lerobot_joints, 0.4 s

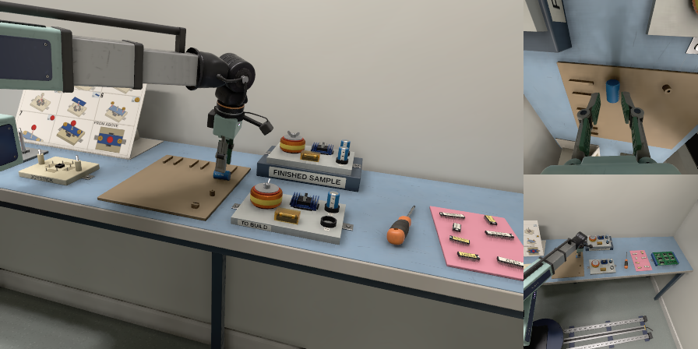R joints -51 85 94 94 11 -84 -135, 422 533 56, -15 13 -98, 7 -99 -14, 35. Torso joints 700. Base. Camera 734 -294 388, -23 90 -38, 96 27 6
{"j1.pos": -51.2, "j2.pos": 84.7, "j3.pos": 94.3, "j4.pos": 94.3, "j5.pos": 11.3, "j6.pos": -84.1, "j7.pos": -134.6, "grip.pos": 36, "t1.pos": 699.5, "forward.pos": 0.0, "left.pos": 0.0, "turn_left.pos": 0.0}

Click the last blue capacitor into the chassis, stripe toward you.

{"j1.pos": -65.8, "j2.pos": 83.0, "j3.pos": 58.7, "j4.pos": 58.7, "j5.pos": -24.8, "j6.pos": -70.2, "j7.pos": -114.9, "grip.pos": 33, "t1.pos": 699.5, "forward.pos": 0.0, "left.pos": 0.0, "turn_left.pos": 0.0}
